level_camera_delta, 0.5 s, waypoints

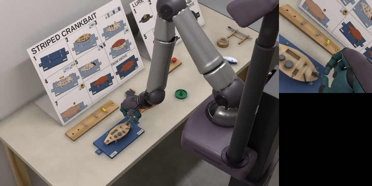R -29 1366 1185, 1 100 -1, -75 2 66, 0, tips 18 35 106, 19 54 109, 6 44 64, -10 42 58, -22 41 52. Base. Camera 1408, 0 71 70, 100 -1 0

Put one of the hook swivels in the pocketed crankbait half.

R503504500500504500501t500503500i501495497m500500500r500501499l500500500
